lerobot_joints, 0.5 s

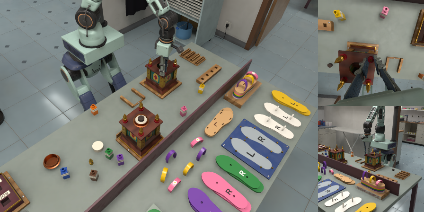R joints -36 22 -21 115 11 44 -13, 437 134 942, 0 0 -100, 36 -93 0, 21. Torso joints 354. Base. Camera 1031 -617 1746, -41 52 -75, 73 68 6
{"j1.pos": -36.1, "j2.pos": 22.3, "j3.pos": -21.1, "j4.pos": 115.5, "j5.pos": 11.4, "j6.pos": 44.0, "j7.pos": -13.0, "grip.pos": 15, "t1.pos": 354.3, "forward.pos": 0.0, "left.pos": 0.0, "turn_left.pos": 0.0}

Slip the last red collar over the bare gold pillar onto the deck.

{"j1.pos": -36.1, "j2.pos": 22.3, "j3.pos": -21.1, "j4.pos": 115.5, "j5.pos": 11.4, "j6.pos": 43.9, "j7.pos": -13.0, "grip.pos": 25, "t1.pos": 354.3, "forward.pos": 0.0, "left.pos": 0.0, "turn_left.pos": 0.0}
